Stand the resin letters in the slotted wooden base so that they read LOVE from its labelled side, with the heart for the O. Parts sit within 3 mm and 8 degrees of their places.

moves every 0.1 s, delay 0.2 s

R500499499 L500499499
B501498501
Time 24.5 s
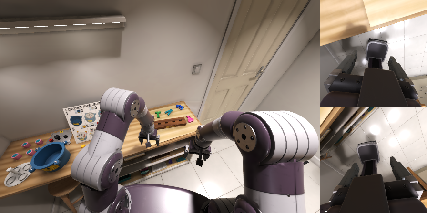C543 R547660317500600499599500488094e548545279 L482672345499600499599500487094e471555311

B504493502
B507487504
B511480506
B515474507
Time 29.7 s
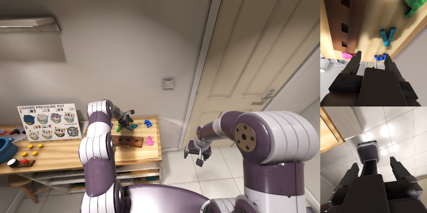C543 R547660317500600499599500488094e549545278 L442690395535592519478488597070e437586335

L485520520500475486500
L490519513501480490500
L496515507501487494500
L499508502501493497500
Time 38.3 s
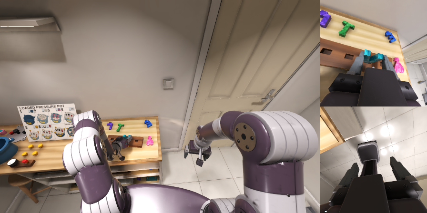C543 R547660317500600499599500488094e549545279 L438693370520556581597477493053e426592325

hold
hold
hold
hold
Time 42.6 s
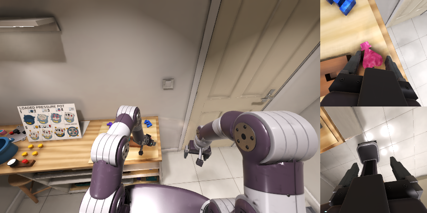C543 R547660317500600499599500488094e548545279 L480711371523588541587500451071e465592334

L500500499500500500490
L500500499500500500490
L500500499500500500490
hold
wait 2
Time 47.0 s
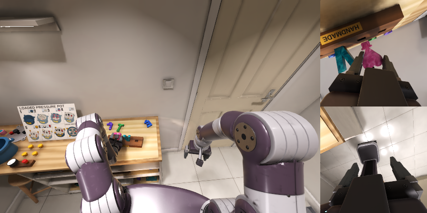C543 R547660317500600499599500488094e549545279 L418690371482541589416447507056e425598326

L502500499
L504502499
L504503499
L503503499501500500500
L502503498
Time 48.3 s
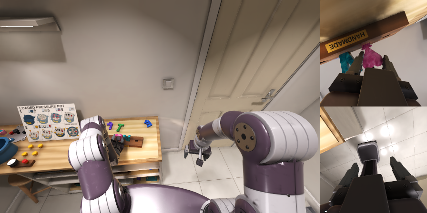C543 R547660317500600499599500488094e549545279 L419695371482541590416447507056e426603327

L501503499
L501499499
hold
hold
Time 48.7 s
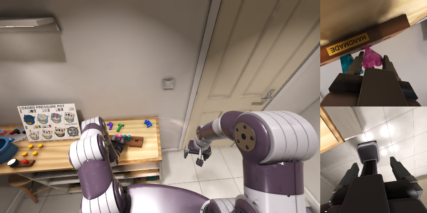C543 R547660317500600499599500488094e549545279 L419696372482540590416447507056e426605328

hold
hold
hold
L500499499500500500510
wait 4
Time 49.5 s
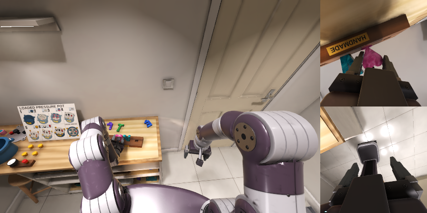C543 R547660317500600499599500488094e549545279 L419696372482541590416447507056e426605328

hold
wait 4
L501498498
hold
hold
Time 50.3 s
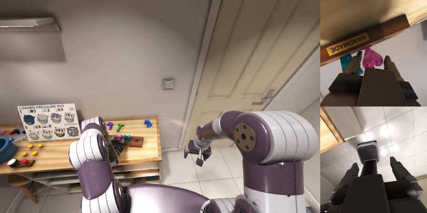C543 R547660317500600499599500488094e549545279 L419696372482541590416447507066e426605328

L503494490
L504487481
L501473479497498503500
L495460484493496506500
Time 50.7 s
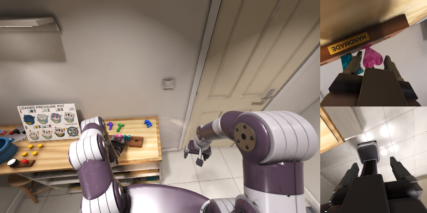C543 R547660317500600499599500488094e549545279 L420695370482541590416447507066e426604327

L487459498487495510500
L480463511481494513500
L475473520479491509500
L473482526479488504500
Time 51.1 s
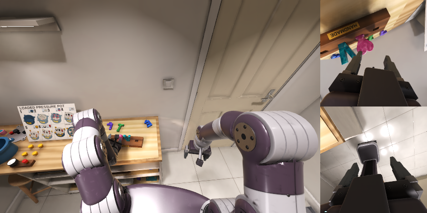C543 R547660317500600499599500488094e549545279 L417681365474548584420440510066e429585324

L473492531481486496500
L475500534484484488500
L477509536489485481500
L479516536495487477500
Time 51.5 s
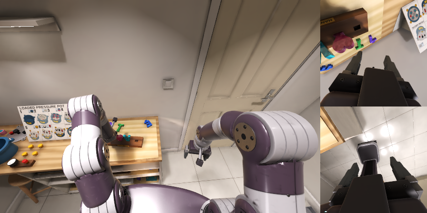C543 R547660317500600499599500488094e548545279 L405674376459569560422439516066e436568322

L482520535501490476500
L485523533506493477500
L486525529507495480500
L488525526508498484500
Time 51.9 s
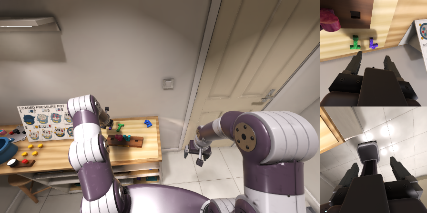C543 R547660317500600499599500488094e549545278 L396681391474585545405469504066e428575328

L490529523508501487500
L492531519508502490500
L495528512505501494500
L497521505
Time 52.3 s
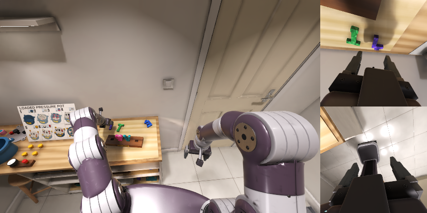C543 R547660317500600499599500488094e549545278 L391693403494585553400494498066e418595330

L499511501502500500500
hold
hold
L500499499500500500500
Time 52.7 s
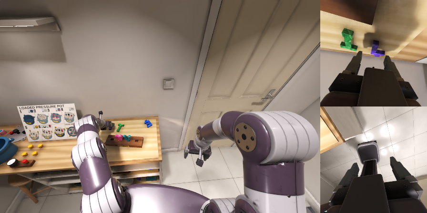C543 R547660317500600499599500488094e549545278 L389703407500583556400500499066e416608331

hold
L501499499
L501499498500500500467
L501498498
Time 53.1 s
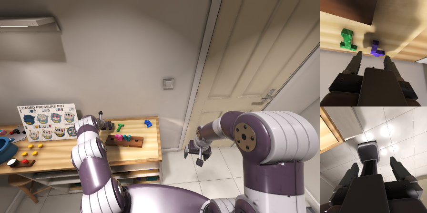C543 R547660317500600499599500488094e549545278 L389703407500582557400500499066e415608331

L501498499
hold
L501500499
L501505499
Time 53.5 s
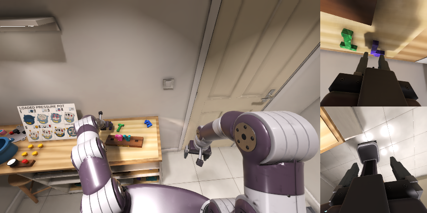C543 R547660317500600499599500488094e549545278 L389703407500582557400500499033e415608331

L501510499
L501513499
L501513499
L501511499
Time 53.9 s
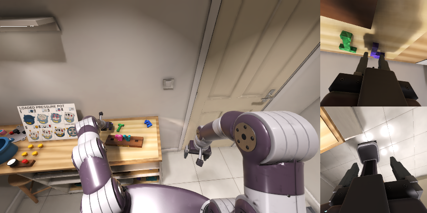C543 R547660317500600499599500488094e549545278 L389706407500582557400500499033e415611331

L501507499
L501502499
hold
hold
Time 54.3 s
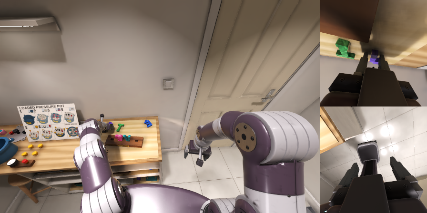C543 R547660317500600499599500488094e549545278 L389711407500582557400500499033e415616331

L500498499500500500467
hold
L501499499
hold
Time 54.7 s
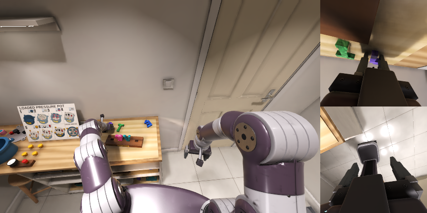C543 R547660317500600499599500488094e549545278 L389711407500582557400500499016e415616331

hold
hold
L501489498
L501479496500501502500
L502471492498505508500
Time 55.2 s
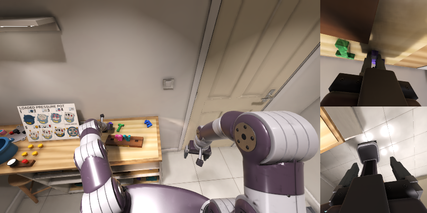C543 R547660317500600499599500488094e549545278 L389711407500583556400501499016e415616331

L503469487496511515500
L503473485494517520500
L503480485492521523500
L502485486491523523500
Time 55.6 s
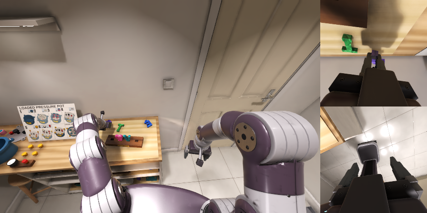C543 R547660317500600499599500488094e549545278 L390699403493584554402485511016e417603330

L502488486492524523500
L502489486492525522500
L503490486493525522500
L503491487493525522500
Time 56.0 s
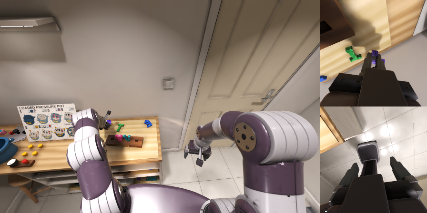C543 R547660317500600499599500488094e549545278 L390694398482585549423457547016e422593329

L502491488494524521500
L502492488494524521500
L503492488494524520500e507493491
Re500500501 L503492488495525520500e505494489
